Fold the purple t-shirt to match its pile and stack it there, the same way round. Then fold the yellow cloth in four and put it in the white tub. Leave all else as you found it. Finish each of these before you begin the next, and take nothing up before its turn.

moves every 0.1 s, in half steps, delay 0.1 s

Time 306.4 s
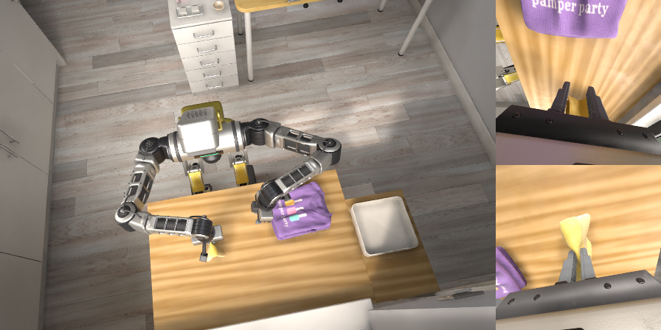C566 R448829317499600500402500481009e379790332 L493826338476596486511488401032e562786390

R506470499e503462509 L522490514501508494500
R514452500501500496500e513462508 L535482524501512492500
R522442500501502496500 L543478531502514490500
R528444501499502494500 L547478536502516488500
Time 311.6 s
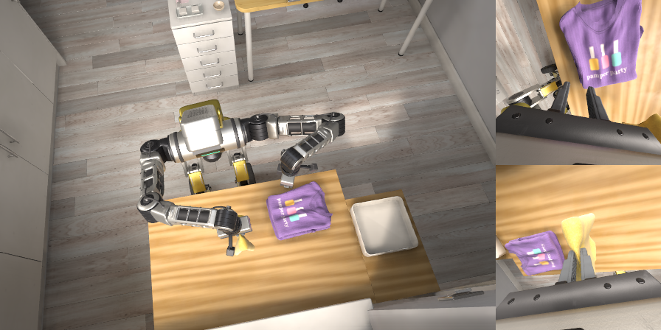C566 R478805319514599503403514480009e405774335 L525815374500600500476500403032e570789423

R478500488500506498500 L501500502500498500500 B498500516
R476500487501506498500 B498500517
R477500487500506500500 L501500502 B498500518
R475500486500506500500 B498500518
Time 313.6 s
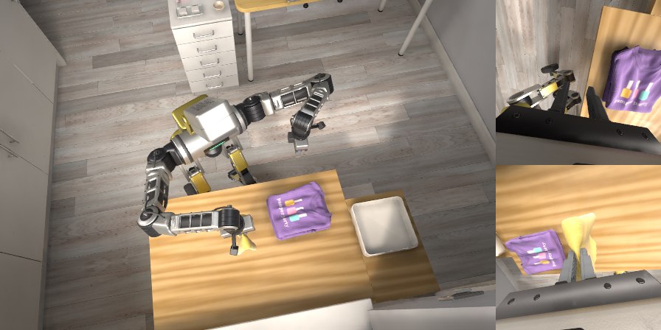C566 R480804320514599503403514479009e406777323 L536816411500600500510500401032e562790472

R462500482500510500500 B497500525
R465498483501510498500 B497501525
R466498483501510498500 B497500524
R463500483500510500500 B497500524
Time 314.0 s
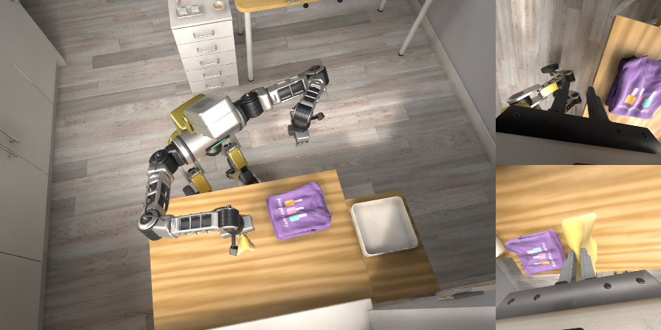C566 R480804320514599504403514479009e406778320 L537816419500600500518500402032e558790483

R462500481500510500500 B497500524
R464500481500510500500 B497500525
R466500482500508500500 B497500524
R465500483500508500500 B497500523
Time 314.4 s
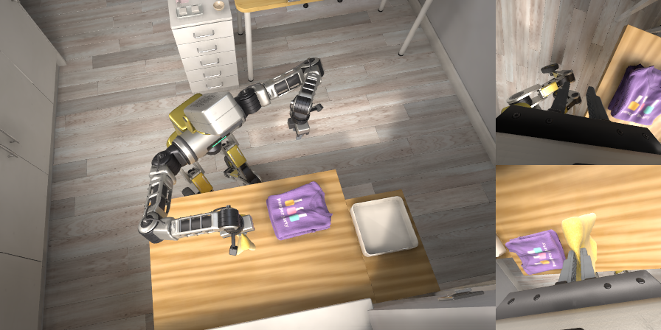C566 R480805320513599503403514480009e407779318 L537816428500600500525500403032e553790493

R464500484500510500500e462500501 B497500523
R464500483499510499500 L499500499 B497500523
R466500484500510497500 B497500523
R466500483501508499500 B497500522
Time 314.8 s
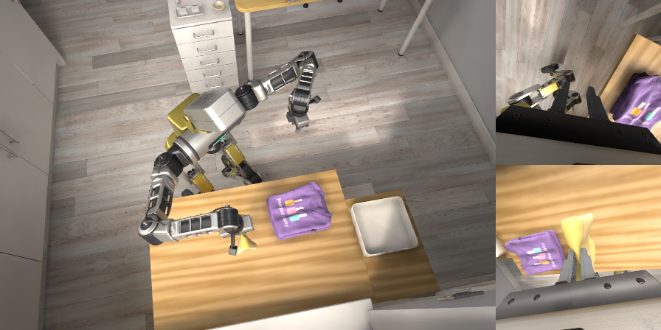C566 R479805320514599503403514480009e406780317 L536816436500600500532500405032e548790502

R466498482500508500500 L500500497 B497500521
R467498485500508500500 B498500520
R468500486500508500500 L500500497 B498500520
R470502484500508500500 B498500520
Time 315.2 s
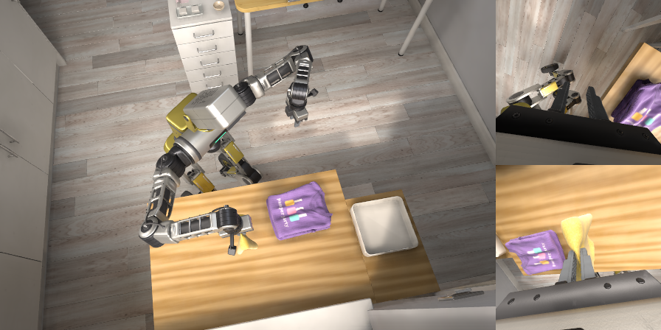C566 R479804319514599503403514480009e407782315 L535816443500600500539500408032e543789509

R470500486500508500500 B497500519
R470500486500508500500 L500500497 B497500518
R472500487500508500500 L500500497500502500500 B498500517
R473500488502508499500 L500500497 B498500516
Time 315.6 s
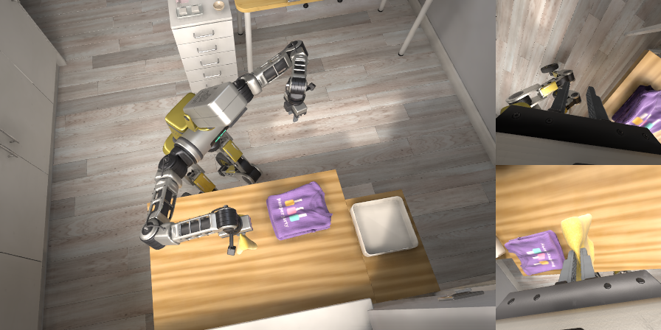C566 R478805319513599503403514481009e407784314 L533816449500600500543500410032e538789515

R473500488502506499500 L500500497 B498500515
R474498489500506500500 B498500514
R477498489500506500500 L500500497 B499499514
R480500489500506500500 L500500497500502500500 B499499513
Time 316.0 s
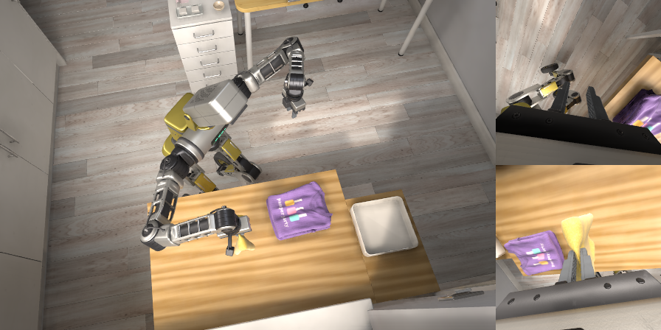C566 R477805319513599503403514481009e407785313 L532816453500600500546500411032e534789519

R480500489499506498500 L501500497 B499500512
R480500492499506498500 L501500497 B498501511
R482498495 B498500510
R484500494502504499500 L501500497 B499500508
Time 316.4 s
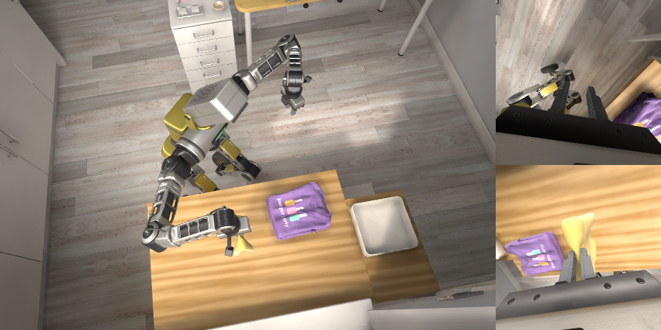C566 R477805319514599502403514482009e407787313 L531816456500600500549500413032e531789523

R485500491502504499500 L501500494500502500500 B500500507
R486500492500504500500 B499500507
R488500496500504500500 L501500497 B499500506
R489500497 B499500504
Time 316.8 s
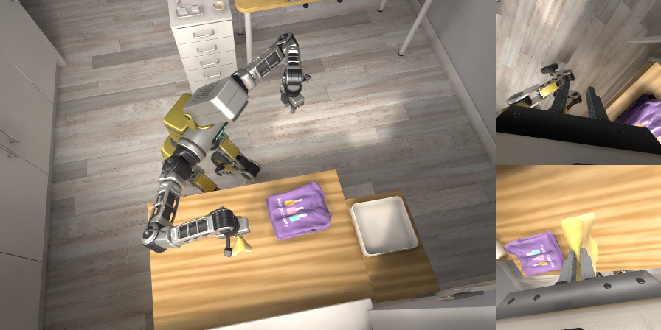C566 R476804318514599503403514483009e407788312 L531816458500600500550500413032e529789524

R492500495500502500500 L501500497 B500500503
R493500497 L500500496500502500500 B500500502
R493500497
R496500498501502497500 L501500497
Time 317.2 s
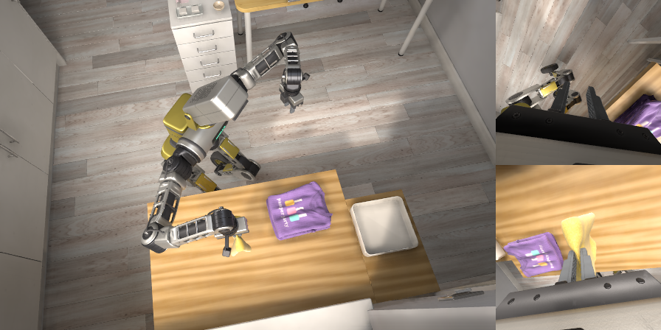C566 R475805318513599503402514483009e406788312 L531816458500600500550500413032e529788524

R497500499 L501500497
R499500498500502500500
R500500500
hold
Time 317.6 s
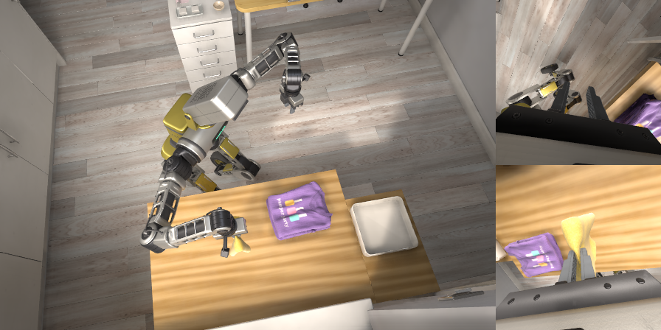C566 R474805318514599503402514484009e406788312 L531816458500600500550500413032e529788524

hold
hold
hold
hold
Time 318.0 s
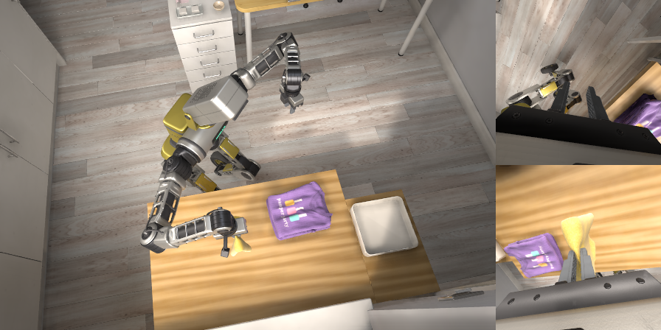C566 R474805318514599502402514484009e406788312 L531816458500600500550500413032e529788524

hold
hold
hold
hold
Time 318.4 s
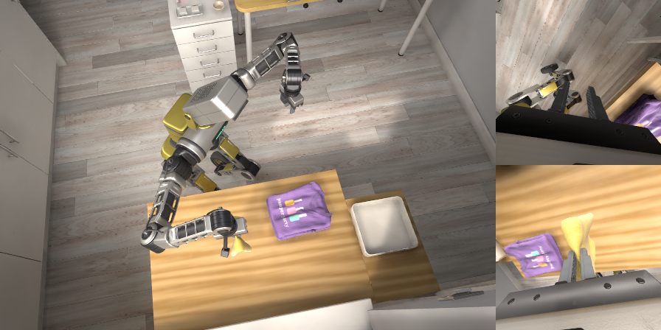C566 R474805318514599502402514484009e406788312 L531816458500600500550500413032e529788524

hold
hold
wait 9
B500500502
B500500509
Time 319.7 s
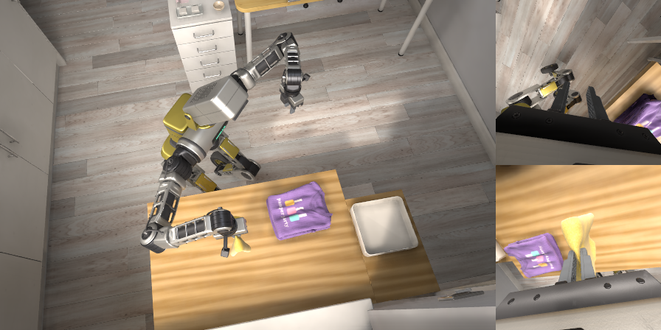C566 R475805318514599503402514484009e406788312 L531816458500600500550500413032e529788524

B500500522
B500500537
B500500550
R503500501 L499500503 B500500559
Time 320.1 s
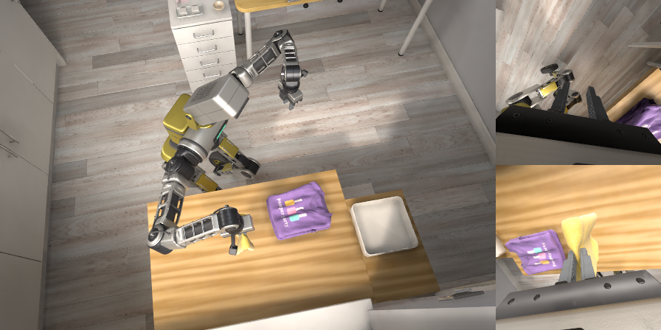C566 R487805323513599504404514474009e419788310 L528816468500600500559500419032e520788534

B500500566
R501500502500498500500 B500500571
B500500573
B500500572
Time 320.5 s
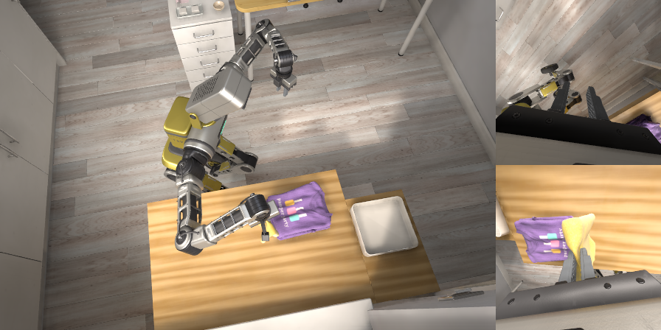C566 R510805337512599507412514455009e447788310 L520816488500600500575500433032e497788550

B500500568
B500500561
B500500551
B500500539
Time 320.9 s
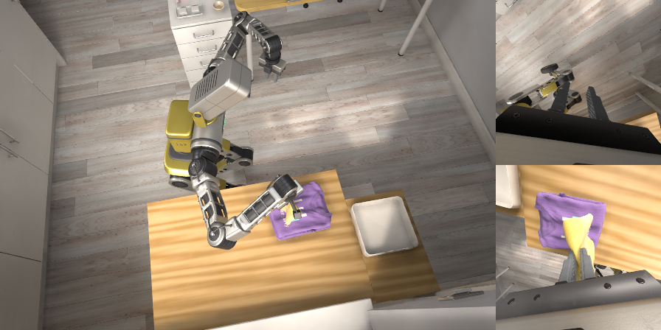C566 R528805354511599509422514439009e471788315 L509816503500600500586500448032e475788560

B500500526
R500500498 L502500498 B500500512
R498500498 B505500502
B517500498
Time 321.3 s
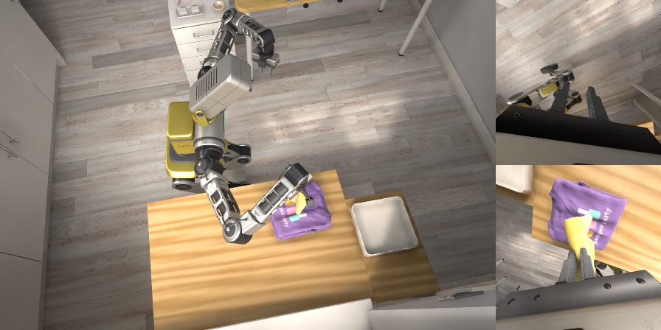C566 R532805358510599509425514435009e477788317 L506816507500600500588500453032e470788562

R502500500 B531500499
B543500500
B552500500
B558500500
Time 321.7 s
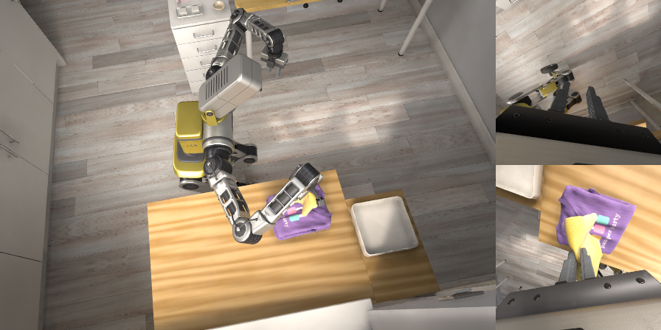C566 R549804358511599510425514435009e494788317 L524816507500600500588500452032e488788563

B561500500
B560500500
B555500500
B546500500
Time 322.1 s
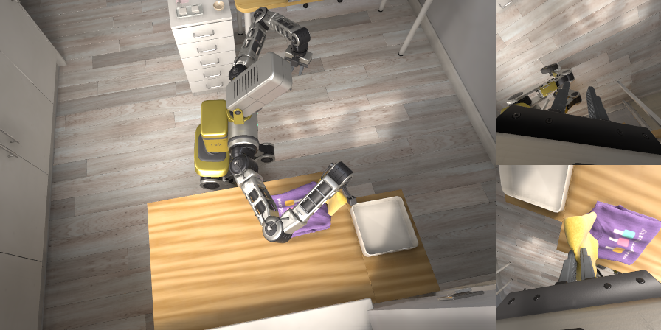C566 R573805359510599510425514435009e520788318 L547816507499600500588500452032e514788563

B536500499
B523500499
B510500500
hold
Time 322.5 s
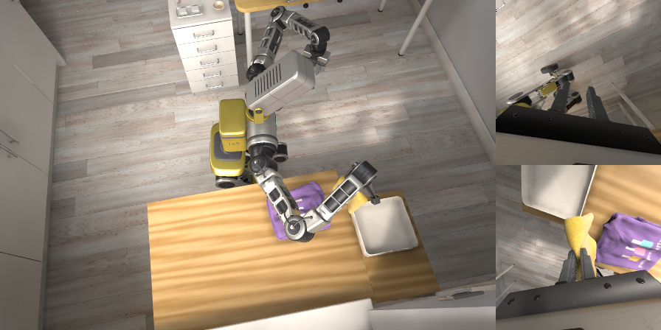C566 R587805359510599509425514436009e531788318 L562816507499600500588501452032e525788563

hold
hold
hold
hold
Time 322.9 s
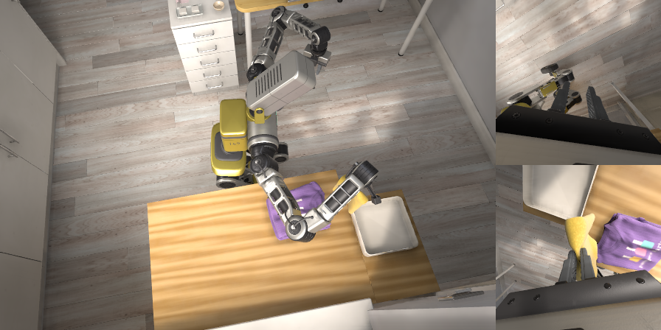C566 R586805359510599509425514435009e531788318 L561816508500600500588500452032e525788563

hold
hold
hold
hold
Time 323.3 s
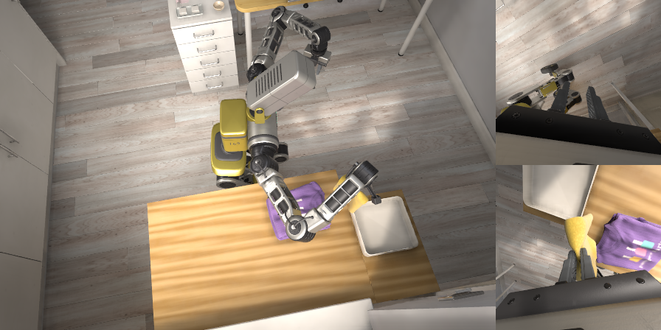C566 R586805359510599510425514435009e531788318 L561816508500600500588500452032e525788563

hold
hold
hold
hold
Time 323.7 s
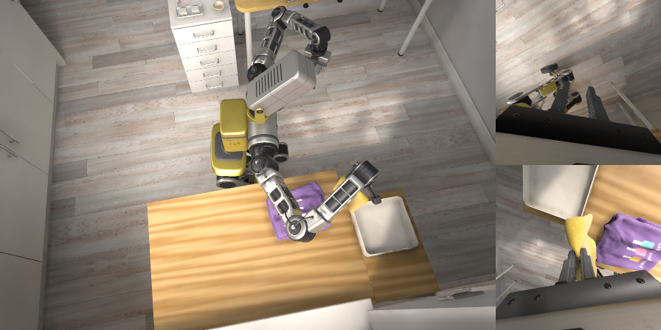C566 R586805359510599510425514435009e531788318 L561816508500600500588500452032e525788563

hold
hold
hold
hold
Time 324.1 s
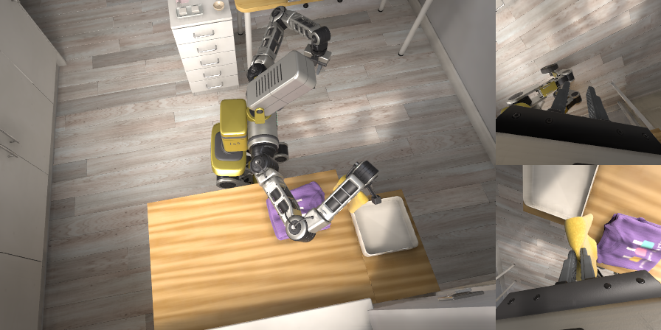C566 R586805359510599509425514435009e531788318 L561816508500600500588500452032e525788563

hold
hold
hold
hold
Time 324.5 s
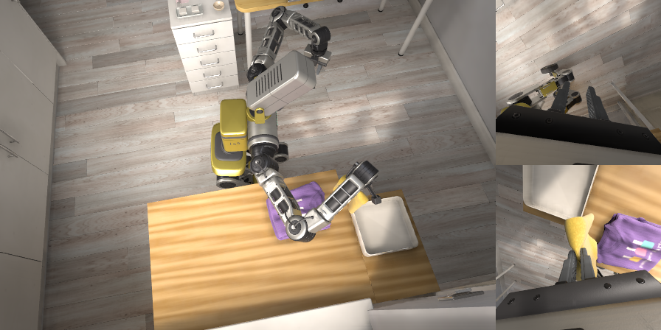C566 R586805359510599509425514435009e531788318 L561816508500600500588500452032e525788563

hold
hold
hold
R506500494500502498500
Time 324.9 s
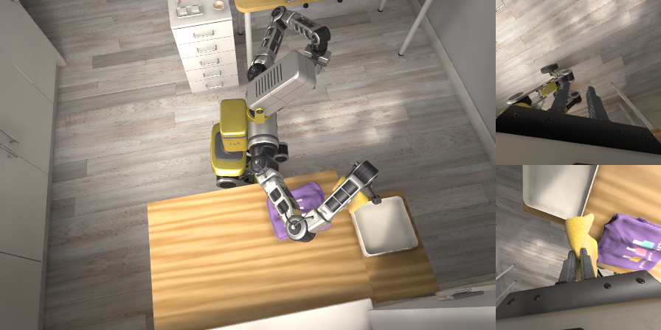C566 R586805359510599509425514435009e531788318 L561816508500600500588500452032e525788563

R514500488502504496500
R524502482504508494500
R532502476504512492500
R538504470504514490500
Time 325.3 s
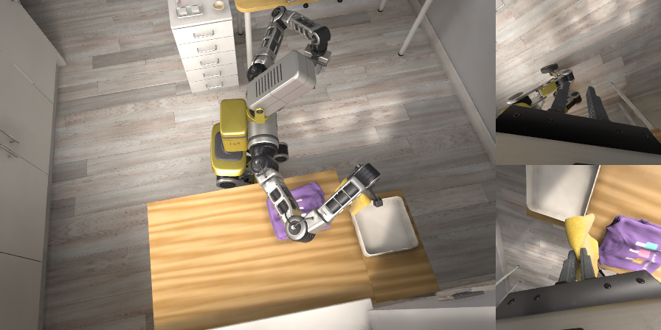C566 R591805355515598511421518441009e531789318 L561816508500600500588500452032e525788563

R546506468504518488500
R550508468504520488500
R550510470506520488500
R548510470506520488500
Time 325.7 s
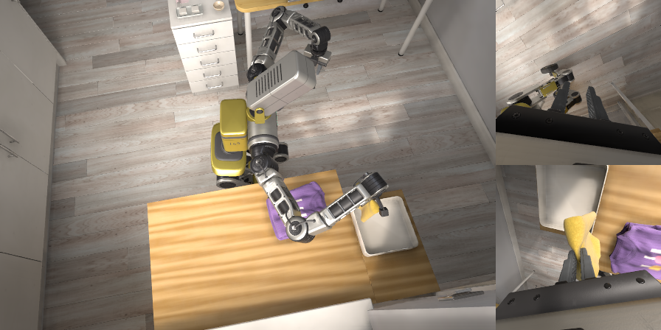C566 R600806349523597512417525451009e531790318 L561816508500600500588500452032e525788563

R548512472506520488500
R552512476506518486500
R552514478506518484500
R554516478506516482500
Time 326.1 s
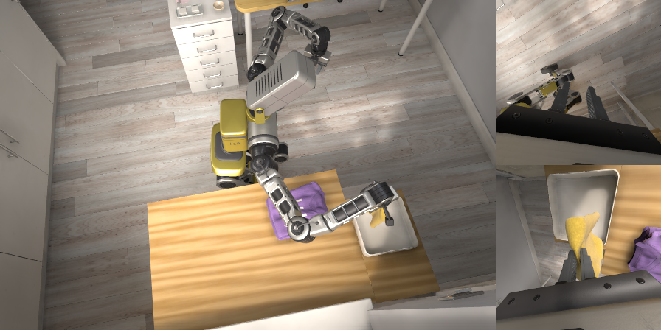C566 R612809344533594512413535464009e533792318 L561816508500600500588500452032e525788563

R556518478506516482500
R554520482506516482500
R552524484506516482500
R546528488506514482500
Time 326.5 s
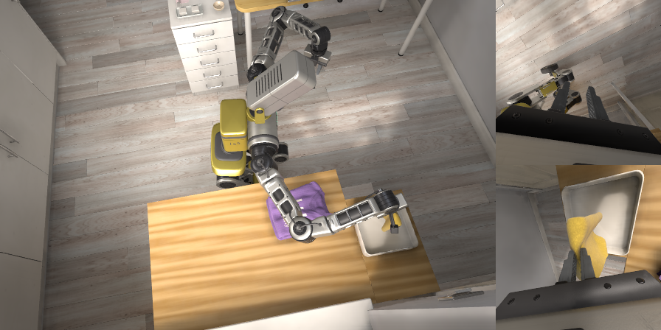C566 R625814339547587512416549478009e534794318 L561816508500600500588500452032e525788563

R540530492504510486500e496506498
R532536496502506490500
R526538498500504492500
R520540498
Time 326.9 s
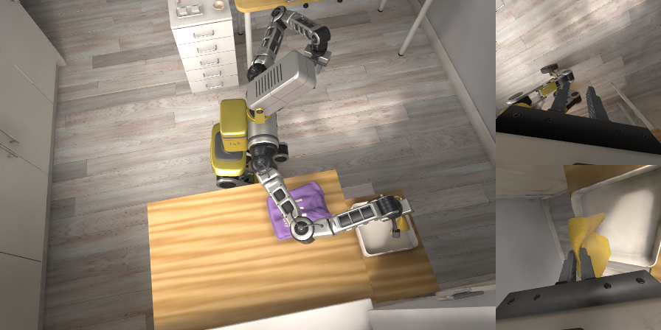C566 R633822338555583511419556483009e535796318 L561816508500600500588500452032e525788563

R514534500502502496500
R510526502
R506520500500500498500
R502510500500500498500
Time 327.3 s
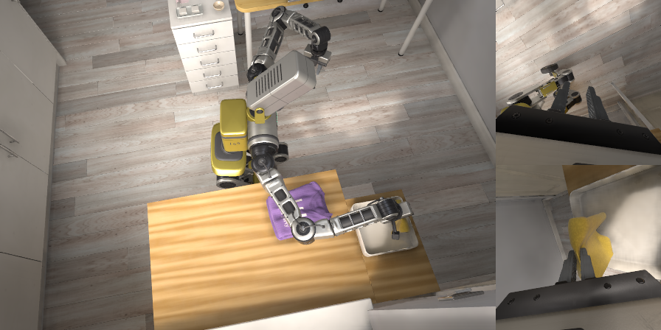C566 R635828338556582511419557484009e535798318 L561816508500600500588500452032e525788563

hold
hold
hold
hold
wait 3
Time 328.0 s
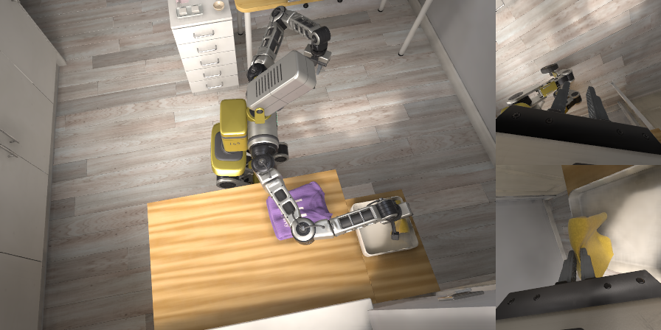C566 R635829338556582511420557484009e535798318 L561816508500600500588500452032e525788563

hold
R504500500
R508500500500502498500
R510500500
R514500500
R518500500
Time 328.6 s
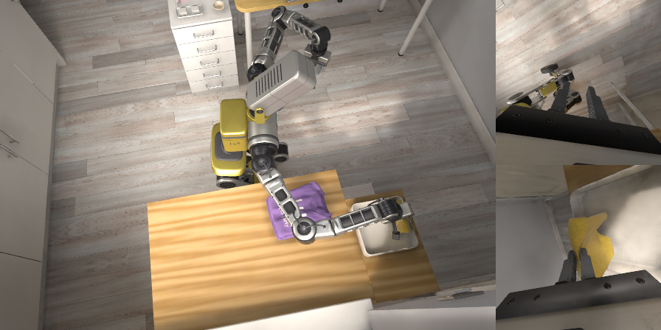C566 R637829338557582510420558485009e537798319 L561816508500600500588500452032e525788563

R520500500500502500500
R520500500
R520502502
R518506502
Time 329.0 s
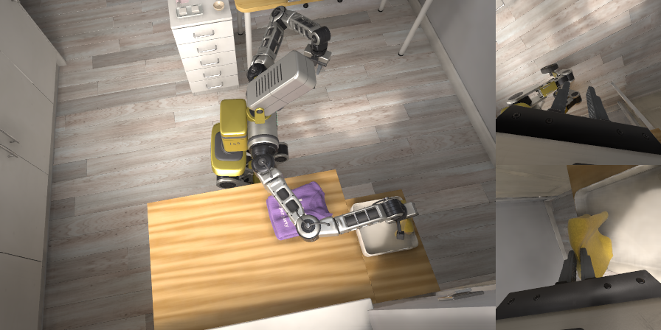C566 R641829339556582510419557485009e541798322 L561816508500600500588500452032e525788563

R512508502
R498510500
R484510498
R478508496
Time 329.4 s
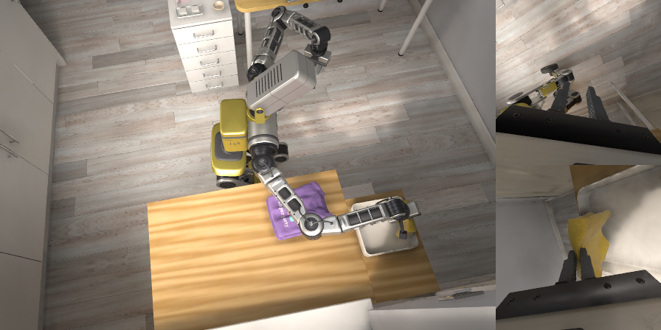C566 R642831339556582510419557485009e540799321 L561816508500600500588500452032e525788563

R478508496
R478508496
R478508498
R478508496
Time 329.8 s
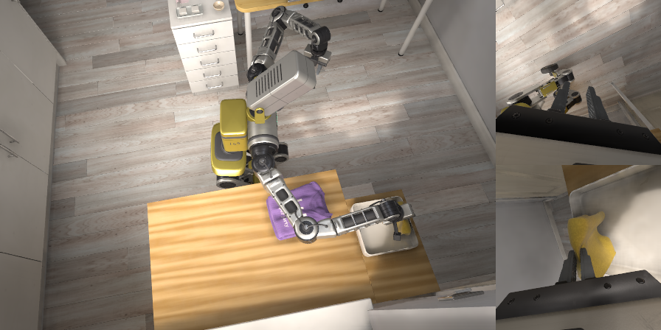C566 R637833338557582510420557485009e536800319 L561816508500600500588500452032e525788563

R480508496
R480508498
R480510498
R482510496
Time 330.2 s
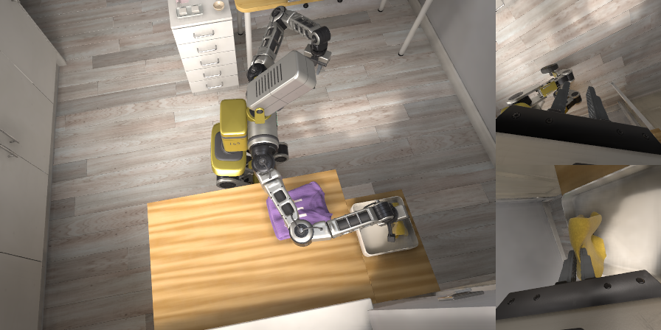C566 R633835337557582510420557485009e531801316 L561816508500600500588500452032e525788563

R482512496500500502500
R484512498
R486510498
R488508498
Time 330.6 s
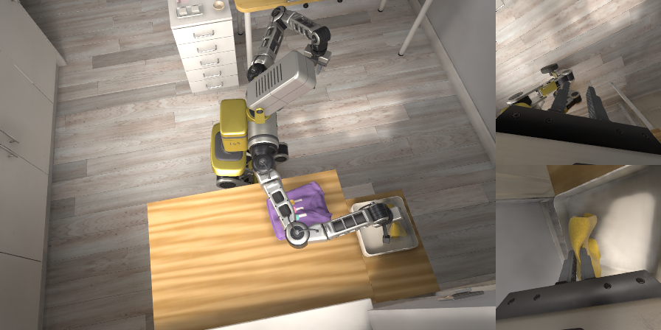C566 R629837336556583510419556485009e528802315 L561816508500600500588500452032e525788563

R492508498
R494506498
R494504500
R496502500
